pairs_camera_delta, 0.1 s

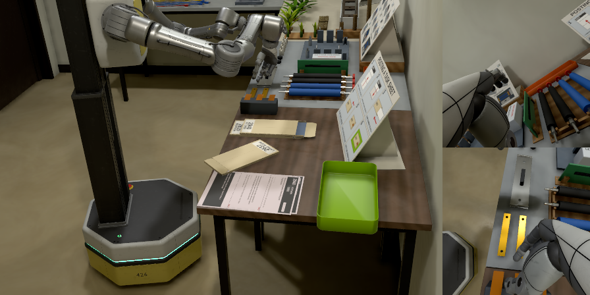R 147 -293 2269, -45 88 10, 44 12 89, 18, tips 15 26 134, 16 74 136, 7 47 80, -11 44 71. L 218 -462 2456, 53 76 38, -84 42 34, 104, tips 6 39 115, 25 -142 112, 7 -143 112, -12 -143 109. Base. Camera 1000, -7 -87 -49

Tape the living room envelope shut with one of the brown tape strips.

R: position x=-13 y=+4 z=+36 rotation rx=-3.4 ry=-9.1 rz=+4.4 thumb thumb_x=+0 thumb_y=+0 thumb_z=+0 index index_x=+0 index_y=+0 index_z=+0 middle middle_x=+0 middle_y=+0 middle_z=+0 ring ring_x=+0 ring_y=+0 ring_z=-1 | L: position x=+0 y=+0 z=+0 rotation rx=+0.0 ry=+0.1 rz=+0.0 thumb thumb_x=+0 thumb_y=+0 thumb_z=+0 index index_x=+0 index_y=+0 index_z=+0 middle middle_x=+0 middle_y=+0 middle_z=+0 ring ring_x=+0 ring_y=+0 ring_z=+0 | base forward=+0 left=+0 turn_left=+0.0
